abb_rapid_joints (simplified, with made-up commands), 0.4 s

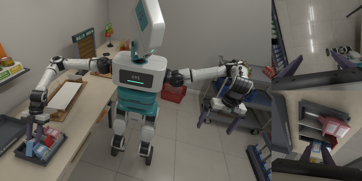R joints 72 83 -80 101 -105 54 17, 525 -474 109, 50 -1 -86, -8 99 -6, 38. L joints 12 112 7 109 117 -100 21, 326 441 308, 0 0 -100, 0 -100 0, 128. Torso joints 363. Base. Camera 857 132 851, -79 -14 -60, -23 97 7
T_ROB_R: MoveAbsJ [71.7,82.9,-79.8,101.1,-105.4,54.2,17.0], v10, fine, tool0;
T_ROB_R: g_MoveTo 37.9;
T_ROB_L: MoveAbsJ [11.9,111.7,6.7,109.5,116.8,-100.0,20.8], v10, fine, tool0;
T_ROB_L: g_MoveTo 128.0;
Set_torso [362.9];
Set_base [0.0,0.0,0.0];

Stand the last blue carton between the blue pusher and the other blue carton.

T_ROB_R: g_MoveTo 32.9;
Set_base [0.0,0.1,0.0];
